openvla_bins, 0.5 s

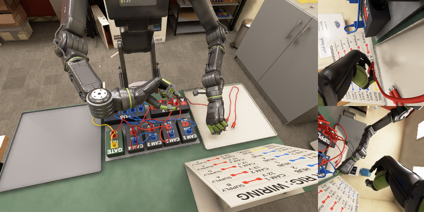R 53 -14 478, 90 41 15, 34 -87 35, 13, tips 15 27 124, 15 67 125, 6 43 74, -10 41 66, -22 39 59. L 273 107 639, 62 74 26, 58 -66 47, 2, tips 18 -34 107, 19 -57 109, 6 -45 64, -10 -42 56, -22 -42 51. Base. Camera 625, 5 -56 -82

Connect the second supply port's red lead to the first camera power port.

136 135 126 128 133 135 35 128 128 128 128 128 128 128 128 128 128 128 128 128 128 128 128 125 126 132 121 127 0 128 128 128 128 128 127 128 128 128 128 128 129 128 128 128 128 128 128
